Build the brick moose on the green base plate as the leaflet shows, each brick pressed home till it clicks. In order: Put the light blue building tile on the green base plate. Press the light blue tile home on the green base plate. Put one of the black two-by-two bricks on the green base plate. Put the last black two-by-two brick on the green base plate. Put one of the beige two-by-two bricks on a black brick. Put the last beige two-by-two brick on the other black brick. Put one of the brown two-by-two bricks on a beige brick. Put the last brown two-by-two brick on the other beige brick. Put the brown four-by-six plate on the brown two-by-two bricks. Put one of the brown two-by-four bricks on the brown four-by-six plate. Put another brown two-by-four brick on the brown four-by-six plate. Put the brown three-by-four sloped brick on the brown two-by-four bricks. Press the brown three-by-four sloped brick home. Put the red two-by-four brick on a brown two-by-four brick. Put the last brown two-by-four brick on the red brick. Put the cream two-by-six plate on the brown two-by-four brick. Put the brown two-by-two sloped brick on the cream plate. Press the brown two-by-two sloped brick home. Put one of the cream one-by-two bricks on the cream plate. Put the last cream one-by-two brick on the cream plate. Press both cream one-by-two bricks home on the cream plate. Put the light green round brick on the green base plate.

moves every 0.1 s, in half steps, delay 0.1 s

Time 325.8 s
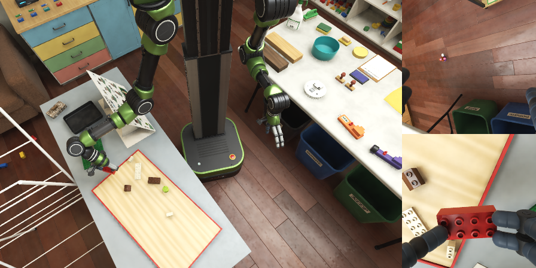C561 R367801366500600498405501532043t500470629i512531631m488531630e421735421 L580788398514584447479555581126t500575645i512426647m488427647e555740497

R390434617501572497500
R388450623502572495500
R387464623501574497500
R387480616500572500500
R395496610501566502500
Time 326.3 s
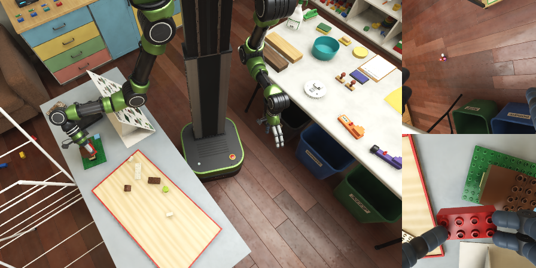C561 R343789390502600498434503575043t500470629i512531631m488531630e414734431 L580788398514584447479555581126t500575645i512426647m488427647e555740496

R414510589501550502500
R439524564501532502500
R463528538501516502500
R484526517
R496518505
